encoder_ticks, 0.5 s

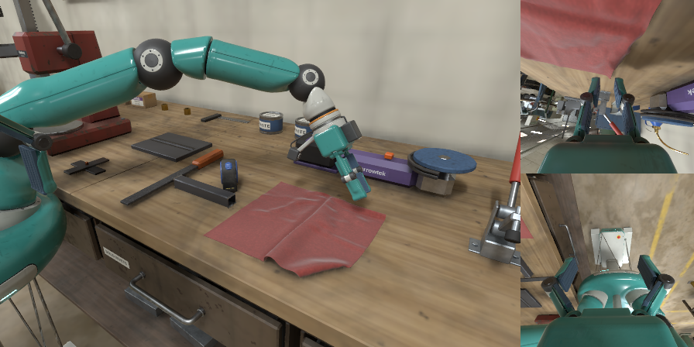R joints -36 43 63 -16 86 39, 494 42 205, 0 0 -100, 0 -100 0, 96. L joints 34 52 41 12 50 140, 668 550 52, 58 -8 -81, -5 99 -13, 24. Torso joints 525. Camera 809 -7 346, -50 75 -43, 83 56 -1
1636,2539,2763,1866,3031,2492,96,2438,2639,2515,2186,2622,3640,24,525

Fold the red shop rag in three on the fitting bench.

1635,2539,2763,1865,3031,2492,96,2423,2662,2392,2131,2779,3470,28,524
